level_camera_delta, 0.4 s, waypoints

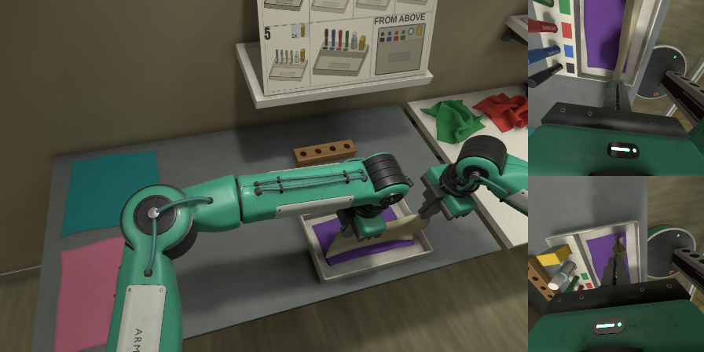R 430 647 356, 0 100 0, 27 0 -96, 3. L 230 646 303, -1 100 0, 26 0 -97, 3. Base. Camera 1601, 5 82 57, 100 -6 0

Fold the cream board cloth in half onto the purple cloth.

R508505471500500500501 L508506470500500500502 B500500500
